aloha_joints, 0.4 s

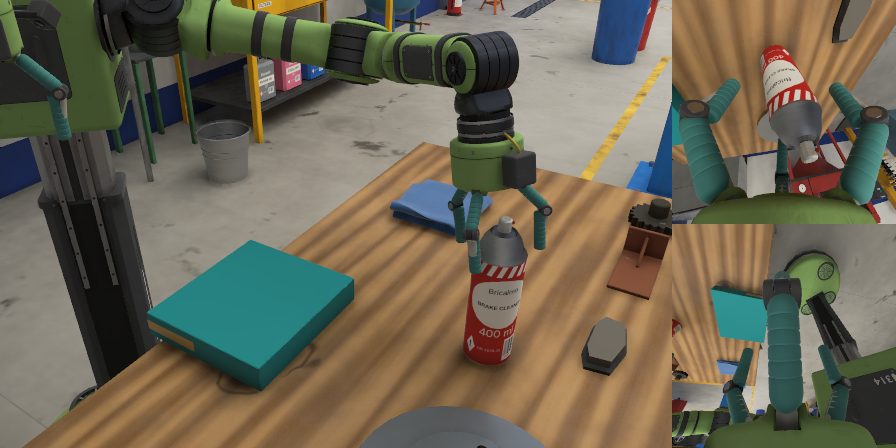R joints 112 3 -82 83 -69 101 -97, 408 68 321, 0 0 -100, 0 -100 0, 102. L joints 45 74 -29 71 72 -88 -24, 473 595 149, 23 7 -97, 20 97 12, 102. Torso joints 774. Camera 1039 291 566, -84 16 -52, 20 98 -2
[0.781, 1.290, -0.501, 1.239, 1.255, -1.539, -0.416, 1.00, 1.953, 0.048, -1.438, 1.443, -1.205, 1.757, -1.688, 1.00, 0.774]

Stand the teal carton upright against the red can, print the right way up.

[0.882, 1.328, -0.502, 1.477, 1.134, -1.661, -0.341, 1.00, 1.952, 0.046, -1.439, 1.438, -1.206, 1.758, -1.690, 1.00, 0.774]
